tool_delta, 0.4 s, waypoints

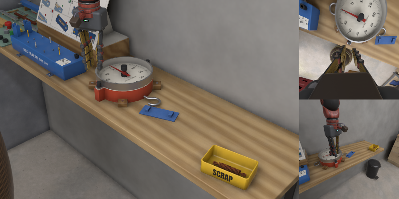R -176 576 1095, 0 100 -1, 94 0 -35, 23. Camera 723, 0 55 84, 100 0 0

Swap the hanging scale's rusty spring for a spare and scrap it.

R456483425501500500549
